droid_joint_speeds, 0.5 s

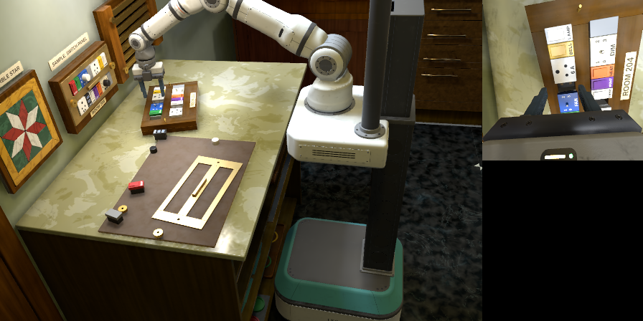R joints 7 58 66 0 56 -112, 743 -83 85, 0 0 -100, -96 -27 0, 59. Torso joints 580. Base. Camera -88 1347 940, 27 -75 -60, -96 -26 -9

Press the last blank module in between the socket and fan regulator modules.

[-0.43, -0.16, 0.33, 0.00, -0.18, 0.69, 0.44, 0.000, 0.000, 0.000, 0.000]
